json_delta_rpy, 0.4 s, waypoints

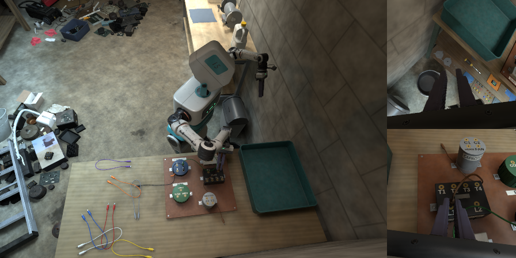R 403 -228 106, 33 -60 -73, -88 -48 0, 11. L 354 365 272, 44 -36 -82, -1 -92 40, 20. Base. Camera 494 -768 1411, -27 44 -86, 80 59 6

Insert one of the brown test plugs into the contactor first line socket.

{"right": {"position": {"x": -0.8, "y": 0.7, "z": -11.0}, "grip": 0.00}, "left": {"position": {"x": 0.0, "y": -0.1, "z": 0.0}}}
